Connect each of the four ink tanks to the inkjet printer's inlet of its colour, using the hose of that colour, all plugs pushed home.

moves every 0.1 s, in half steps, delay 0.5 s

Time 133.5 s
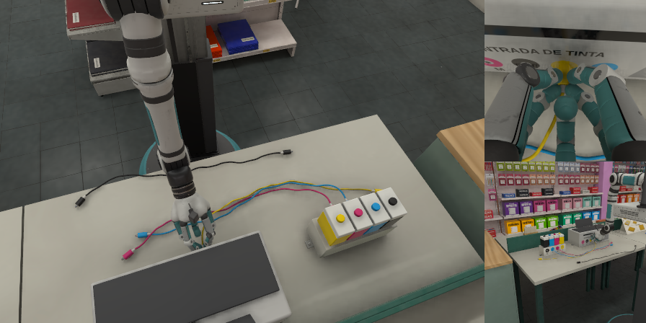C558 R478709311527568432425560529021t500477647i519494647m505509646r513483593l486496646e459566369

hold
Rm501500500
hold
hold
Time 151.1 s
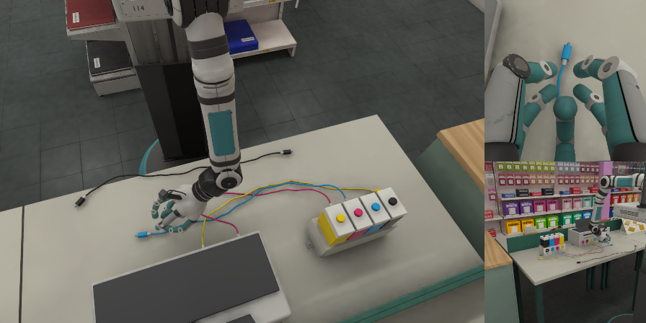C558 R448712326430567474529560574029t500471647i527492647m511515647r512483593l483495647e477574373

Rl499500500
R498502502m499503501l496501501
Rm498505502l494502502
Rm492498500l505505500
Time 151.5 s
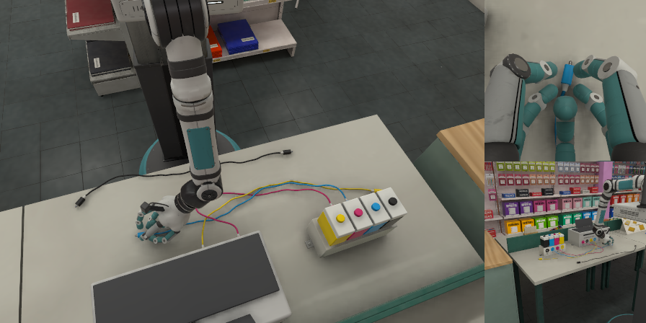C558 R439719322431567473529560574029t500471647i527492647m511515647r512483593l483495647e472581372

Rm491498500l505506500
Rl505507499
Rl505507499
Rl505507499
hold
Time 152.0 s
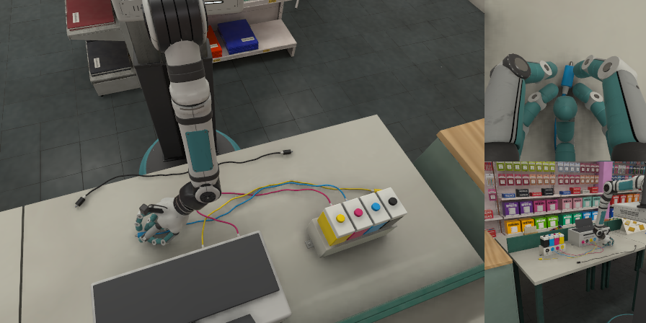C558 R439720322431567472529560574028t500471647i527492647m511513646r512483593l485494646e472582372

hold
hold
hold
hold
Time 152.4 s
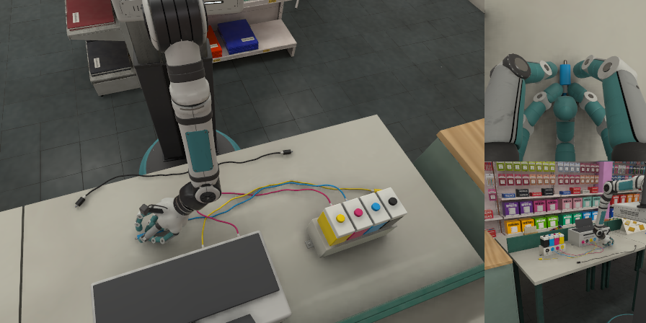C558 R439720322431567472529561574025t500471647i527492647m507509646r512483593l490497646e472582372

Rm492489492l510503493
Rl511503493
hold
Rm491492493l508505494
Rm490493494
Rl508506495
Rm491493494
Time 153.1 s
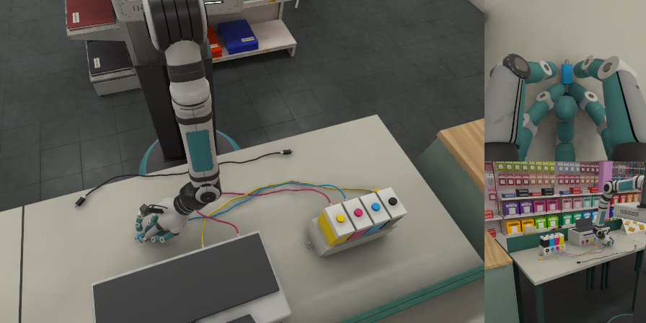C558 R439720322431567472529560574024t500471647i527492647m507508646r512483593l493497646e472582372

hold
hold
R498480510500498500500
R497462516500494500500
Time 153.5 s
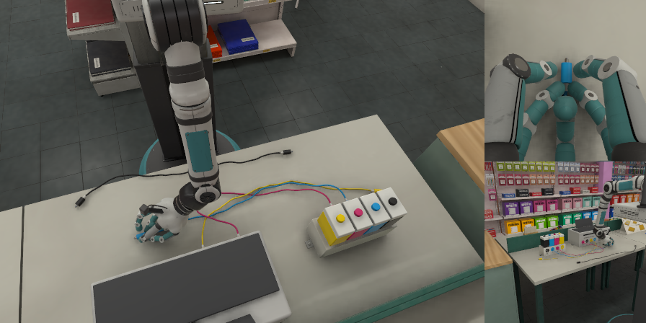C558 R439721322431567473529560574024t500471647i527492647m508507646r512483593l493496646e472582372

R501452516500484500500
R505454516500472500500
R512460512500464500500
R516466509500460500500
R518472503500460500500
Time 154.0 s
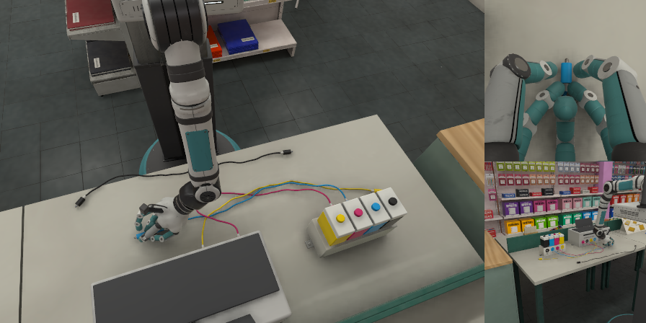C558 R439718323431567472528560575024t500471647i527492647m507507646r512483593l493496646e472577372

R520476499500460500500
R520480497500462500500
R520484497500462500500
R520486495498460500500
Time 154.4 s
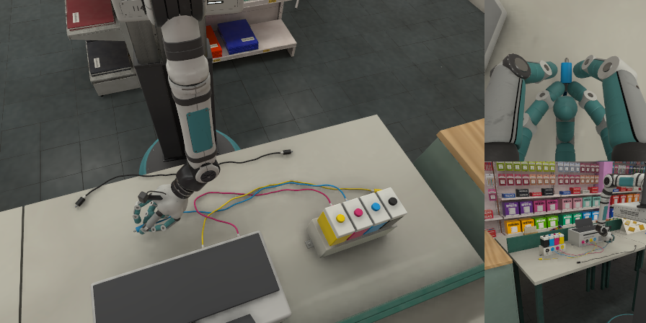C558 R441709326439567458511560579024t500471647i527492647m507507646r512483593l493496646e473566372

R522488493498460500500
R522490491500460500500
R522492489500460500500
R520494489500460498500
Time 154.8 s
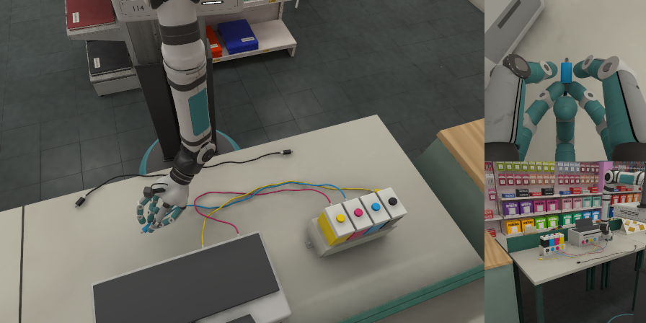C558 R446704325454567442488560579024t500471647i527492647m507507646r512483593l493496646e471561373

R520498489500460498500
R520500487500460500500
R521502485500460500500
R521504483500462498500
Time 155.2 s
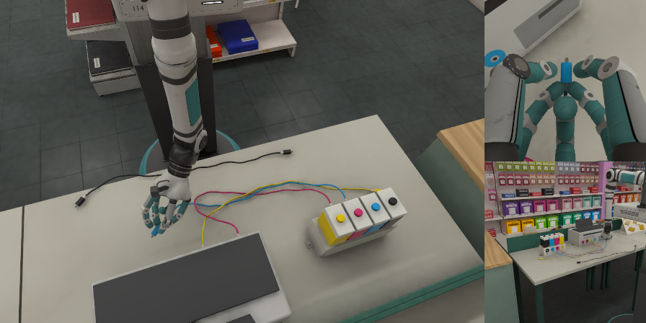C558 R453702322475567430462560571024t500471647i527492647m507507646r512483593l493496646e467559372

R521508483500462498500
R519514481500462498500
R515516480498462500500
R511518482500470500500
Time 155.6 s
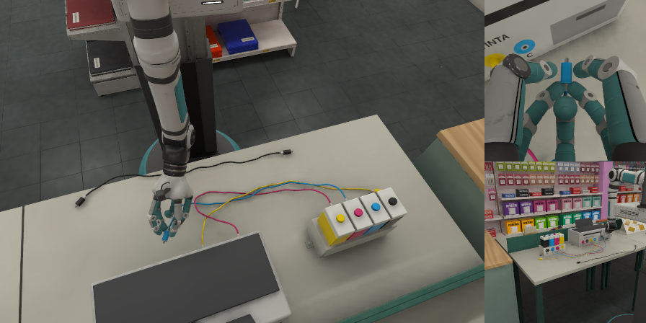C558 R458702319494567426445560559024t500471647i527492647m507507646r512483593l493496646e460559371

R506516486500480498500
R502510492500490498500
hold
hold
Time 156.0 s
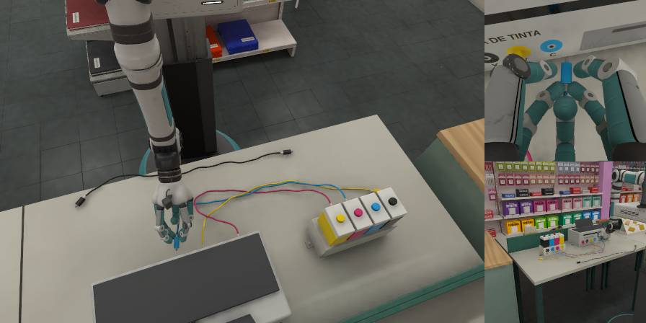C558 R463705314517567428430560539024t500471647i527492647m507507646r512483593l493496646e452562369

hold
hold
R500498502
hold
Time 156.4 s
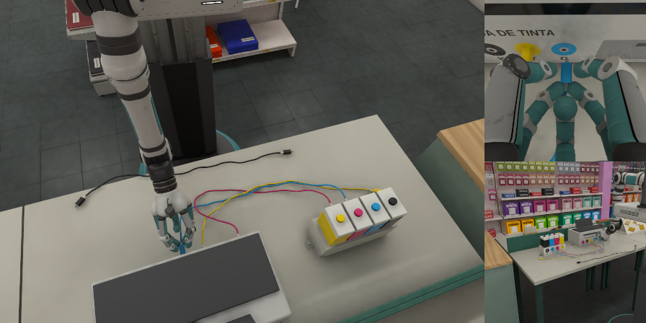C558 R465708312524567430427560532024t500471647i527492647m507507646r512483593l493496646e449565368

hold
R500498502
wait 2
R504498496502498502500
R506500488504498502500
R506500486502498500500
R502504490502498500500
R500504492
R500502494
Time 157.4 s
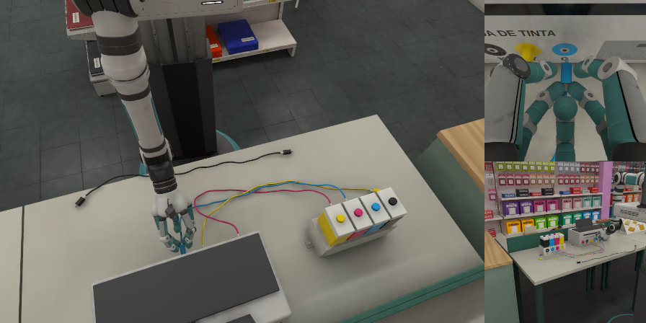C558 R465708312524567430427560533024t500471647i527492647m507507646r512483593l493496646e450565369

R500498494
R500494492
R502492488498502500500
R504492486
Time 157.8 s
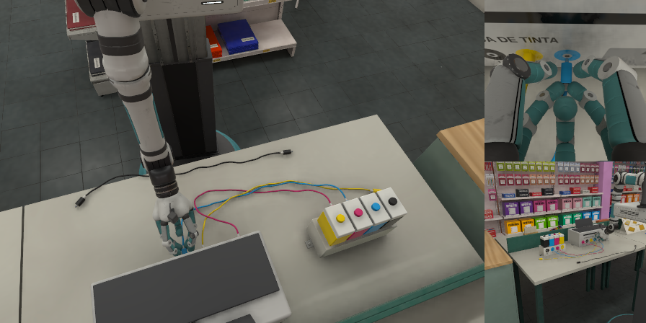C558 R466709309525569432426559532024t500471647i527492647m507507646r512483593l493496646e450565369

R505492482
R505490478
R505490476l511502494
R507490474m495488493l512500494
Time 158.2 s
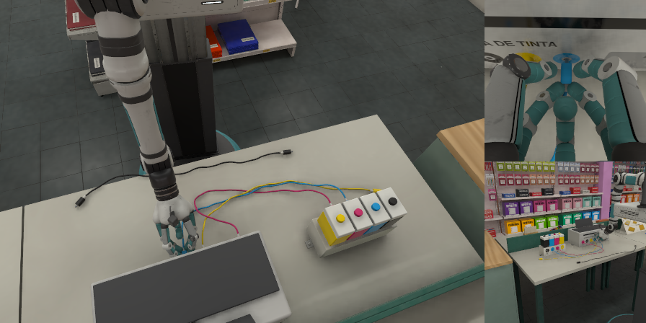C558 R467709308524569432426559533024t500471647i527492647m506508646r512483593l492498647e451565369

R507490470l513498494
R507488468m495488493l512500494
R509488466
R509488464
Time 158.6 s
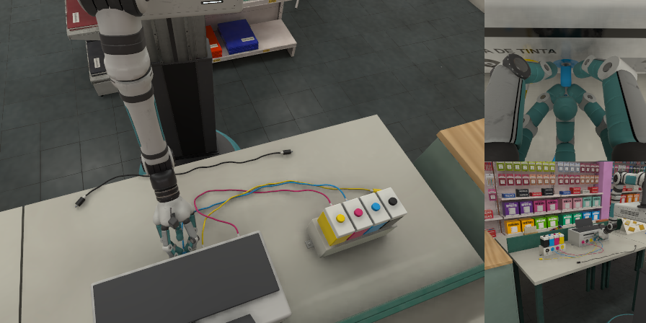C558 R467708307524569432426558534025t500471647i527492647m504511647r512483593l490501647e451565369

Ri500498500
Ri501496501
Ri502494501
Rt500497501i504492501
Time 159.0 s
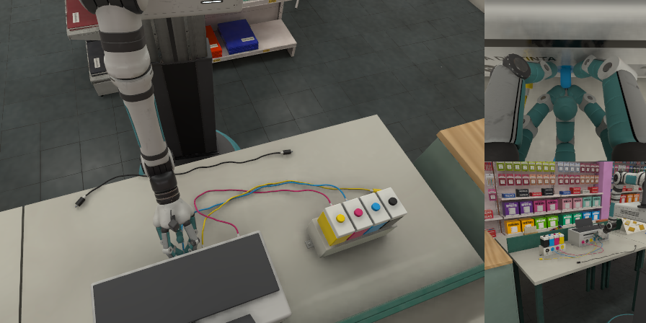C558 R468707305524570432426558534026t500472646i527492647m503513647r512483593l489503647e451564369

R505492470i505491502
R502500486t500496502i507490503
R498508504
R496510510t500499501i502501501
R496508510i500506500m493491494l510503494
R498502510i498510499l508506495
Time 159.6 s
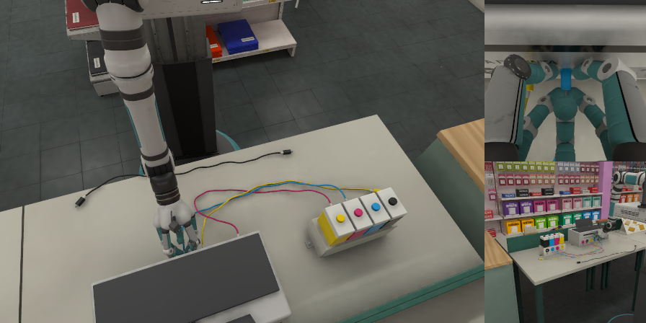C558 R468707305523570433426558535025t500473646i525492645m502514647r512483593l487505647e452564369

R498500510t500501499i498503499m491494494
Ri499499499l507506495
hold
hold
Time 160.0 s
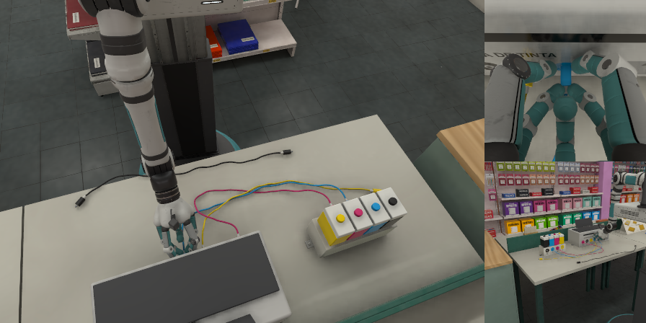C558 R467709306524569431426559533025t500470647i529488648m506508646r512483593l492498647e451566368

hold
Rm504505501l494498501
hold
Rl494498501
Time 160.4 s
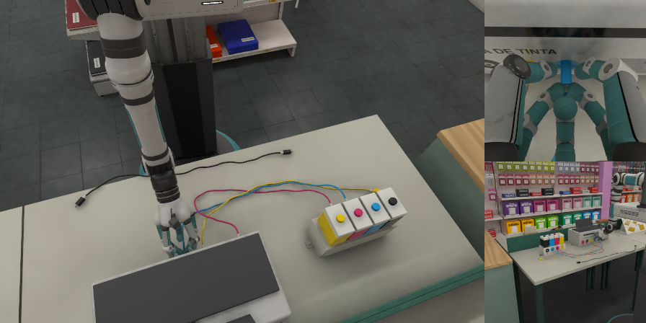C558 R467709307524568431426559533024t500472646i527493646m506508646r512483593l492498647e451566368

Ri500499500m504506500l494498500
Rm502504500l495498500
Rm501502500l497498500
Rl499499499
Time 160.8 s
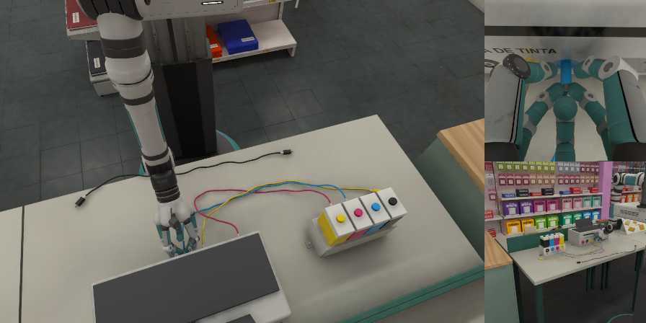C558 R467709308524568431426559533026t500472646i527492646m508511646r512483593l489497647e451566368

hold
hold
R489486516
R477474531500502500500
